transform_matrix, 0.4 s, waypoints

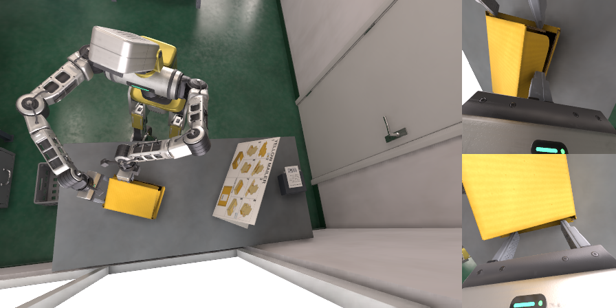R 534 -44 87, 0 36 -93, 100 0 -1, 84. L 455 47 124, 25 2 -97, -97 -2 -25, 0. Base. Camera 614 327 1268, -33 11 -94, -23 95 19
right matrix: 0.004 1.000 -0.004 0.534 0.933 -0.002 0.359 -0.044 0.359 -0.006 -0.933 0.087; gripper: 0.084
left matrix: 0.025 -0.967 0.254 0.455 -1.000 -0.021 0.016 0.047 -0.010 -0.254 -0.967 0.124; gripper: 0.000
base: 0.000 0.000 0.000

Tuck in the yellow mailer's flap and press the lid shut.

right matrix: 0.003 1.000 0.001 0.533 0.940 -0.003 0.341 -0.045 0.341 0.000 -0.940 0.073
left matrix: 0.024 -0.965 0.260 0.459 -1.000 -0.022 0.010 0.046 -0.004 -0.260 -0.966 0.107
